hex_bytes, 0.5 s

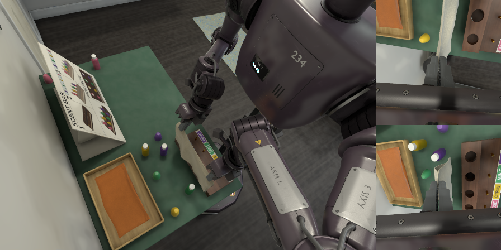R 86 671 361, -26 96 -15, 84 30 46, 2. L 182 673 184, -26 96 -14, 84 29 46, 2. Base. Camera 909, 13 87 48, 99 -15 0

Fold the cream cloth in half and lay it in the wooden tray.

8087FF801800800800FFF8087FF7FF800800800FFF8017FA7FF
